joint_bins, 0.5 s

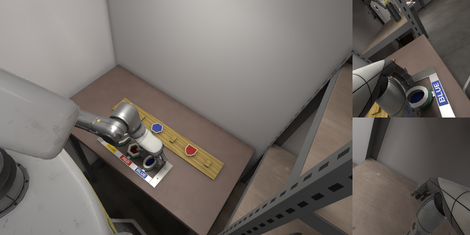R joints 10 54 -3 119 43 -80 28, 578 -455 220, 0 0 -100, 100 0 0, 104, tips 9 -10 133, 25 112 135, 7 113 135, -11 113 131. L joints 10 45 -53 131 35 -60 -2, 388 109 33, 0 0 -100, -36 93 0, 48, tips 13 -18 134, 26 -82 135, 6 -82 135, -11 -46 60. Torso joints 872. Camera 117 -184 869, 48 36 -80, 70 -70 10

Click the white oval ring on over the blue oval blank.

128 128 128 128 128 128 128 255 128 128 128 128 128 128 128 128 128 128 128 128 129 129 130 133 128 123 133 120 128 128 128 128 127 128 128 128 128 128 130 136 128
